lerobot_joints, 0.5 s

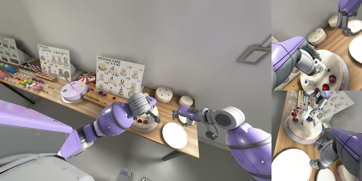R joints 29 44 -32 114 60 -66 -21, 385 -131 138, 0 0 -100, 50 86 0, 38, tips 15 21 124, 24 73 125, 6 73 125, -10 40 66. L joints 24 19 -40 127 4 -92 34, 372 44 162, 0 0 -100, -98 21 0, 13, tips 15 -31 124, 24 -59 126, 6 -60 125, -10 -43 56. Torso joints 522. Base. Head 20 48. Camera 99 27 636, 63 23 -74, 34 -94 0
{"right_j1.pos": 28.5, "right_j2.pos": 43.7, "right_j3.pos": -31.6, "right_j4.pos": 114.3, "right_j5.pos": 59.8, "right_j6.pos": -66.4, "right_j7.pos": -21.2, "right_grip.pos": 39, "right_thumb_x.pos": 15.3, "right_thumb_y.pos": 20.6, "right_thumb_z.pos": 124.2, "right_index_x.pos": 23.6, "right_index_y.pos": 73.0, "right_index_z.pos": 125.3, "right_middle_x.pos": 6.1, "right_middle_y.pos": 73.4, "right_middle_z.pos": 125.2, "right_ring_x.pos": -10.2, "right_ring_y.pos": 40.2, "right_ring_z.pos": 66.3, "left_j1.pos": 24.4, "left_j2.pos": 19.4, "left_j3.pos": -39.8, "left_j4.pos": 127.4, "left_j5.pos": 3.9, "left_j6.pos": -92.4, "left_j7.pos": 33.9, "left_grip.pos": 13, "left_thumb_x.pos": 15.0, "left_thumb_y.pos": -31.3, "left_thumb_z.pos": 124.2, "left_index_x.pos": 23.6, "left_index_y.pos": -58.9, "left_index_z.pos": 126.0, "left_middle_x.pos": 5.8, "left_middle_y.pos": -59.6, "left_middle_z.pos": 125.1, "left_ring_x.pos": -9.9, "left_ring_y.pos": -42.8, "left_ring_z.pos": 55.7, "t1.pos": 521.5, "forward.pos": 0.0, "left.pos": 0.0, "turn_left.pos": 0.0, "pan.pos": 20.1, "tilt.pos": 48.1}

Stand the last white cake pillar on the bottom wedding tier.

{"right_j1.pos": 28.5, "right_j2.pos": 43.7, "right_j3.pos": -31.6, "right_j4.pos": 114.3, "right_j5.pos": 59.8, "right_j6.pos": -66.4, "right_j7.pos": -21.2, "right_grip.pos": 40, "right_thumb_x.pos": 15.5, "right_thumb_y.pos": 20.6, "right_thumb_z.pos": 124.2, "right_index_x.pos": 23.7, "right_index_y.pos": 72.8, "right_index_z.pos": 125.0, "right_middle_x.pos": 6.1, "right_middle_y.pos": 73.2, "right_middle_z.pos": 125.2, "right_ring_x.pos": -9.7, "right_ring_y.pos": 40.2, "right_ring_z.pos": 66.2, "left_j1.pos": 22.8, "left_j2.pos": 20.4, "left_j3.pos": -38.0, "left_j4.pos": 127.6, "left_j5.pos": 6.0, "left_j6.pos": -89.2, "left_j7.pos": 34.4, "left_grip.pos": 0, "left_thumb_x.pos": 16.2, "left_thumb_y.pos": -41.4, "left_thumb_z.pos": 121.6, "left_index_x.pos": 22.7, "left_index_y.pos": -52.5, "left_index_z.pos": 124.0, "left_middle_x.pos": 6.1, "left_middle_y.pos": -55.4, "left_middle_z.pos": 123.6, "left_ring_x.pos": -9.9, "left_ring_y.pos": -42.7, "left_ring_z.pos": 55.9, "t1.pos": 521.5, "forward.pos": 0.0, "left.pos": 0.1, "turn_left.pos": 0.0, "pan.pos": 20.1, "tilt.pos": 48.1}
